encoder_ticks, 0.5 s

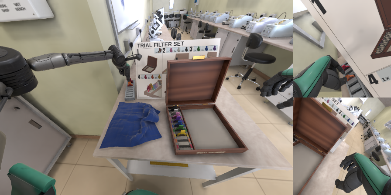R joints 82 79 -53 117 80 -72 23, 519 -294 180, 1 0 -100, 97 25 1, 40, tips 15 19 124, 21 74 125, 4 74 125, -12 75 122, -28 77 109. L joints 119 47 -116 78 72 -57 60, 685 324 82, -1 1 -100, -93 -36 1, 1, tips 15 -35 124, 16 -59 126, 6 -43 74, -10 -40 66, -21 -39 60. Torso joints 176. Base. Head 17 31. Camera 179 26 425, 70 25 -67, 28 -96 -6
2986,2943,1441,3376,2955,1226,2315,40,15,19,124,21,74,125,4,74,125,-12,75,122,-28,77,109,3398,2588,724,2936,2865,1398,2730,1,15,-35,124,16,-59,126,6,-43,74,-10,-40,66,-21,-39,60,176,0,0,2048,2239,2396

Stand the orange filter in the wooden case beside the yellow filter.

2986,2942,1441,3376,2955,1227,2315,40,15,19,124,21,74,125,4,75,125,-12,75,122,-28,77,109,3394,2583,709,2937,2859,1415,2746,1,15,-35,124,16,-59,126,6,-43,74,-10,-40,65,-21,-39,60,176,0,0,2048,2238,2397
